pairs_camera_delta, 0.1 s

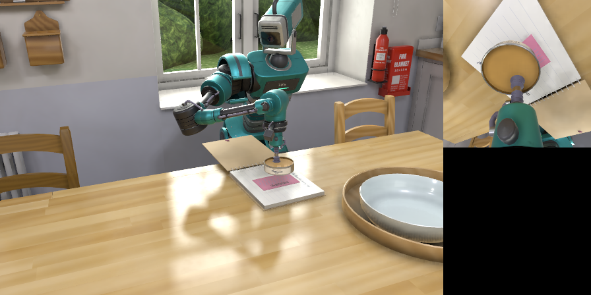R 167 43 1242, 7 96 27, -99 4 10, 0. Camera 606, -2 -92 -38

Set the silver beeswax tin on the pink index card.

position x=-3 y=+18 z=+24 rotation rx=+0.3 ry=+0.0 rz=+0.0
